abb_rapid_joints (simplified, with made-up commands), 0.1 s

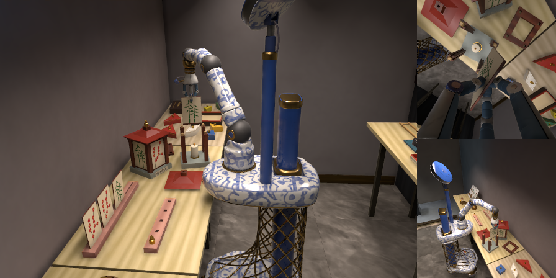R joints 42 30 -23 68 12 85 14, 351 -426 366, 1 1 -100, 23 -97 -1, 0, tips 0 -9 145, 5 4 145, -5 5 145. Torso joints 577. Base. Camera 6 1474 920, 12 -91 -39, -99 -12 -3
MoveAbsJ [41.8,29.7,-23.2,68.0,12.0,85.0,13.5], v10, fine, tool0;
g_MoveTo 0.0;
Set_thumb [0.0,-9.4,145.2];
Set_index [5.2,4.4,144.9];
Set_middle [-4.7,4.5,144.6];
Set_torso [577.4];
Set_base [0.0,0.0,0.0];

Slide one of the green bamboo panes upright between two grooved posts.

MoveAbsJ [41.6,29.8,-23.2,69.6,12.0,83.3,13.4], v80, fine, tool0;
g_MoveTo 36.3;
Set_thumb [0.0,18.2,125.3];
Set_index [-26.6,-14.8,113.0];
Set_middle [25.6,-14.7,113.6];
Set_base [0.1,-0.1,0.0];
